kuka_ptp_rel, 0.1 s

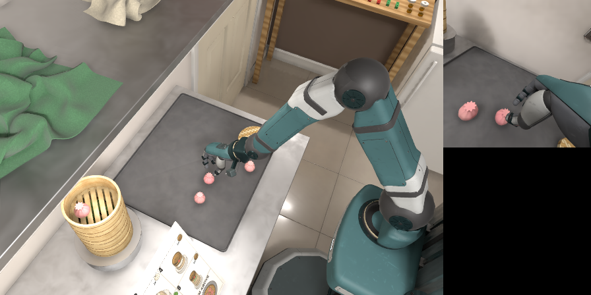R joints 2 33 126 -19 17, 567 11 71, 8 17 -98, 97 -26 3, 10, tips 15 29 124, 16 65 126, 6 43 74. Torso joints 691. Base. Camera 300 545 1016, 24 -54 -81, -87 -49 7

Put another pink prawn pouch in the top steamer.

PTP_REL {A1 -0.09, A2 1.42, A3 -0.27, A4 -1.18, A5 -0.11}
GRIP(11.1)
